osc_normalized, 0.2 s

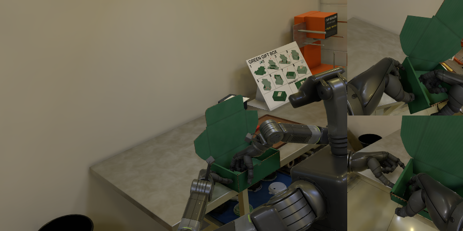R 494 -20 41, -12 40 -91, 99 8 -10, 49, tips 15 3 124, 12 90 125, 6 44 74, -10 40 66, -21 39 59. L 548 29 50, 1 -89 -45, -100 -1 0, 51, tips 13 -1 124, 14 -92 126, 6 -44 74, -10 -40 66, -21 -39 60. Base. Camera -532 926 914, 77 -51 -38, -60 -79 -14

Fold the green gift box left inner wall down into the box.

[0.000, 0.026, -0.002, 0.000, 0.000, 0.000, -0.02, 0.000, 0.000, 0.000, 0.008, -0.002, 0.001, 0.000, 0.000, 0.000, 0.000, 0.000, 0.000, 0.000, 0.000, 0.000, -0.003, -0.010, -0.002, 0.000, 0.000, 0.000, -0.05, 0.006, -0.004, 0.004, 0.000, 0.000, 0.000, 0.000, 0.000, 0.000, 0.000, 0.000, 0.000, 0.000, 0.000, 0.000, 0.000, 0.000, 0.000]
